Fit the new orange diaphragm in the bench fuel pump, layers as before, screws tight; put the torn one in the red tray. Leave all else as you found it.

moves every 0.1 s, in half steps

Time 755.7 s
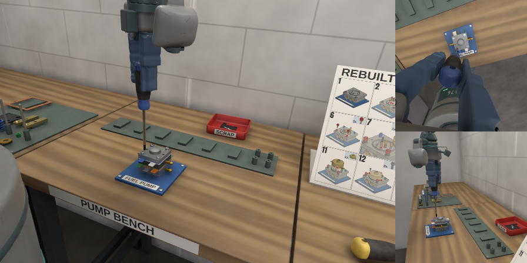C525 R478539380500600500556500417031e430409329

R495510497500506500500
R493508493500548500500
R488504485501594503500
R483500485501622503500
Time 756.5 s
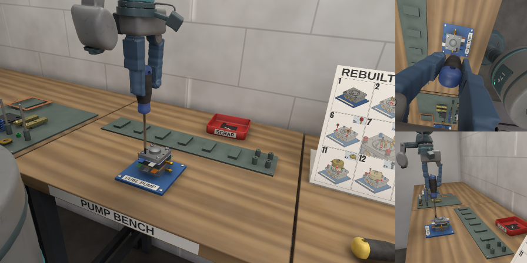C525 R474541378501600501441501419031e428408327

R481500504498626504500
R482500508499626504500
R484500512500626504500
R488500513501626504500
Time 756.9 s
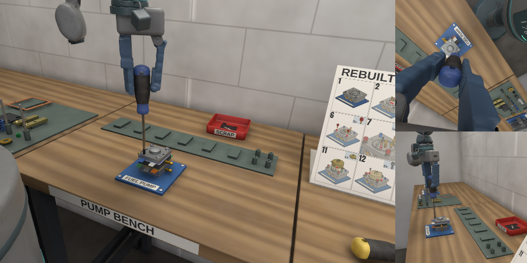C525 R471541380502600500400502496031e427408327

R491500516500626506500
R497500515501628506500
R501500517502628504500
R503500515502628503500
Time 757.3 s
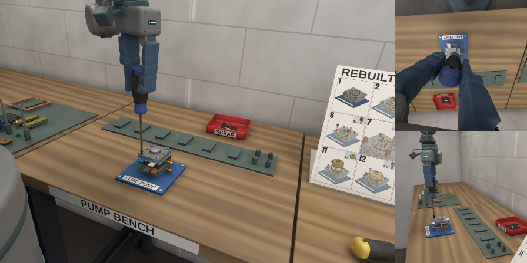C525 R471541383501600499435501576031e428409330

R507500514503626503500
R510500510504626502500
R514500508502626501500
R516500505502628500500
